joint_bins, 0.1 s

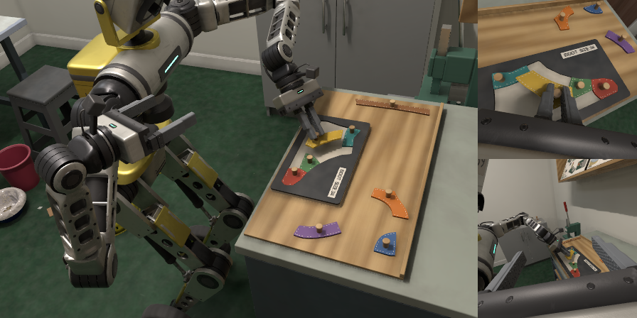R joints 10 45 62 134 -48 87 -13, 246 -267 336, 46 89 -7, 89 -45 10, 110. L joints 91 42 -100 126 -131 55 59, 444 36 67, 53 -42 -73, -63 -78 0, 13. Torso joints 328. Base. Camera 631 -850 809, -31 68 -66, 94 31 -12

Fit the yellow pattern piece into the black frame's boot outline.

128 128 128 128 128 128 128 255 125 128 127 128 122 128 131 0 128 128 128 128
